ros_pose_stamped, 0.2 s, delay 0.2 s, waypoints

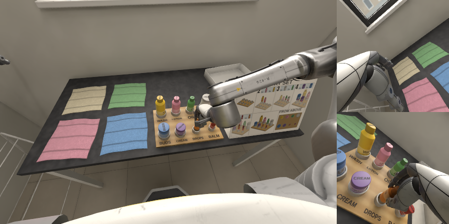R 448 -210 105, 0 0 -100, 100 0 0, 24, tips 15 28 134, 25 69 135, 7 69 135, -11 47 60. L 498 455 427, 0 0 -100, -100 0 0, 104, tips 9 10 133, 25 -112 135, 7 -113 135, -11 -113 131. Base. Head -8 52. Camera 129 -9 632, 61 -9 -79, -14 -99 0
right_pose: {position: {x: 0.4479, y: -0.2103, z: 0.1054}, orientation: {x: -0.708, y: -0.706, z: -0.001, w: 0.000}}
right_gripper: {position: 0.0243}
right_thumb: {thumb_x: 0.0149, thumb_y: 0.0285, thumb_z: 0.1340}
right_index: {index_x: 0.0254, index_y: 0.0688, index_z: 0.1351}
right_middle: {middle_x: 0.0066, middle_y: 0.0691, middle_z: 0.1351}
right_ring: {ring_x: -0.0107, ring_y: 0.0467, ring_z: 0.0604}
left_pose: {position: {x: 0.4977, y: 0.4555, z: 0.4269}, orientation: {x: 0.707, y: -0.707, z: 0.000, w: 0.002}}
left_gripper: {position: 0.1037}
left_thumb: {thumb_x: 0.0088, thumb_y: 0.0099, thumb_z: 0.1331}
left_index: {index_x: 0.0249, index_y: -0.1125, index_z: 0.1348}
left_middle: {middle_x: 0.0065, middle_y: -0.1126, middle_z: 0.1353}
left_ring: {ring_x: -0.0113, ring_y: -0.1133, ring_z: 0.1313}
base: {forward: 0.0000, left: 0.0000, turn_left: 0.000}
head: {pan: -0.138, tilt: 0.908}

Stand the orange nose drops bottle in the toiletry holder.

right_pose: {position: {x: 0.4477, y: -0.2098, z: 0.1020}, orientation: {x: -0.708, y: -0.706, z: -0.001, w: 0.000}}
right_gripper: {position: 0.0096}
right_thumb: {thumb_x: 0.0115, thumb_y: 0.0445, thumb_z: 0.1300}
right_index: {index_x: 0.0242, index_y: 0.0615, index_z: 0.1329}
right_middle: {middle_x: 0.0064, middle_y: 0.0618, middle_z: 0.1322}
right_ring: {ring_x: -0.0107, ring_y: 0.0460, ring_z: 0.0607}
left_pose: {position: {x: 0.4980, y: 0.4558, z: 0.4267}, orientation: {x: 0.707, y: -0.707, z: 0.000, w: 0.001}}
base: {forward: -0.0004, left: 0.0000, turn_left: 0.000}
